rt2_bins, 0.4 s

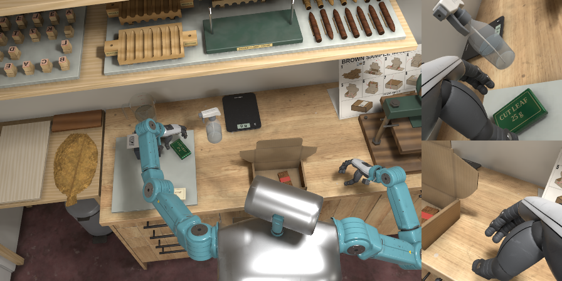R 375 -321 132, -7 50 -87, 99 14 0, 40, tips 15 20 124, 21 74 126, 4 75 125. L 603 380 105, 0 0 -100, -62 79 0, 76, tips 15 -1 124, 21 -93 125, 4 -92 125. Base. Camera -391 107 1676, 53 6 -84, -1 -100 -8

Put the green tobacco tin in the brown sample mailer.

0 128 128 128 128 128 128 149 128 128 128 128 128 128 128 128 128 132 123 107 128 128 123 57 128 128 128 128 128 128 128 129 128 128 128 128
